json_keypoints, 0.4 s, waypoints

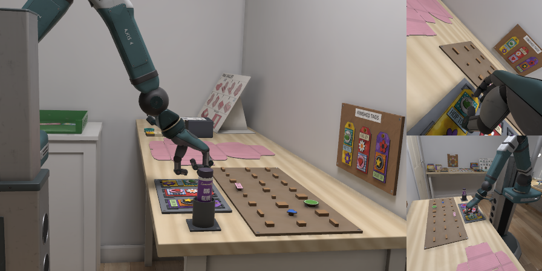R 136 -477 20, 1 0 -100, 11 -99 0, 14, tips 17 26 106, 17 66 107, 6 44 73. Base. Camera -1053 -300 343, 97 -17 -17, -16 -99 4
{"arm": {"points": [134.7, -477.6, 140.1, 133.8, -460.6, 20.1, 137.6, -494.4, 20.1], "thumb": [16.7, 25.6, 105.6], "index": [17.4, 65.7, 107.5], "middle": [6.0, 43.5, 73.1]}, "base": [0.0, 0.0, 0.000]}

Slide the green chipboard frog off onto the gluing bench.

{"arm": {"points": [136.3, -477.2, 127.2, 133.2, -462.2, 7.2, 137.3, -492.9, 7.2], "thumb": [17.4, 28.2, 106.4], "index": [17.4, 64.1, 107.5], "middle": [6.4, 43.5, 73.5]}, "base": [0.1, 0.0, 0.000]}
